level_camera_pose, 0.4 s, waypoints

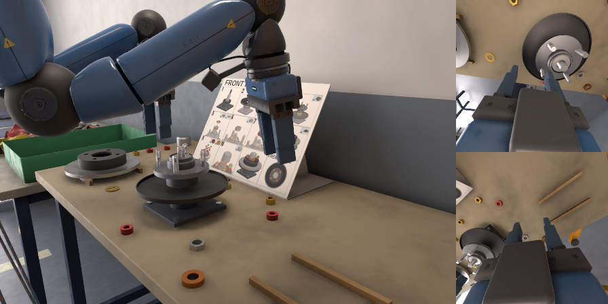R 79 153 561, 15 99 5, 27 1 -96, 47. L -167 166 805, 0 100 0, 65 0 -76, 57. Base. Camera 341, -1 26 96, 100 2 0
R520538390515599505527501404047 L458542451500600500565500424057 B500500500

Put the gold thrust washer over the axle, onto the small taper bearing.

L437555463500600501565501424057
